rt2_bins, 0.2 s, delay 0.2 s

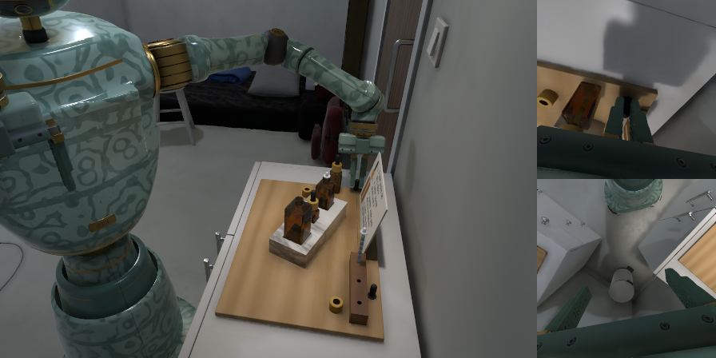R 390 -131 313, 0 0 -100, 0 100 0, 110. L 421 562 43, 25 -30 -92, 76 65 0, 10. Base. Camera 881 -142 600, -62 54 -56, 66 76 0

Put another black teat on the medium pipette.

0 128 128 128 128 128 128 0 129 119 157 128 128 172 255 128 128 128
